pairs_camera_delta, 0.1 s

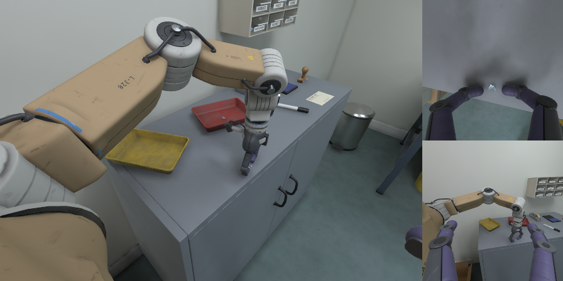R 173 32 141, -59 -45 67, 81 -31 51, 126, tips 0 -74 146, 0 74 147. L 116 81 647, 0 78 63, 45 -56 70, 29, tips 0 23 130, 0 -22 131. Camera 467, 0 -78 -63

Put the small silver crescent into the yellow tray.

R: position x=+0 y=+0 z=+0 | L: grip=-10 thumb thumb_x=+0 thumb_y=-5 thumb_z=+0 index index_x=+0 index_y=+5 index_z=+0
